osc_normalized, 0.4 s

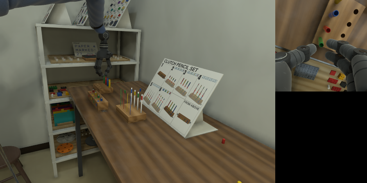R 814 286 105, -5 -5 -100, -99 -16 5, 20, tips 0 -22 176, 15 20 178, -15 20 178. Base. Camera 178 -846 412, 62 72 -32, 77 -64 5

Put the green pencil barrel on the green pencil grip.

[0.002, 0.001, -0.080, 0.000, 0.000, 0.000, 0.74, 0.000, 0.000, 0.000, 0.000, 0.000, 0.000, 0.000, 0.000, 0.000, 0.000, 0.000, 0.000]
